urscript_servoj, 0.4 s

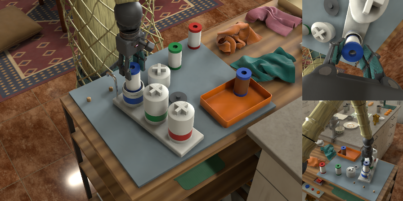R joints 133 22 -24 112 11 -18 -34, 572 -547 989, -1 0 -100, -16 -99 0, 51. Torso joints 817. Camera 1242 -1319 1940, -41 53 -74, 81 59 -2
servoj([2.3269, 0.3843, -0.4213, 1.9628, 0.1975, -0.3130, -0.5849])
rq_move(138)
set_torso([0.817])

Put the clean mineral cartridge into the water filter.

servoj([2.2451, 0.4241, -0.3790, 1.9351, 0.1958, -0.2536, -0.5859])
rq_move(155)
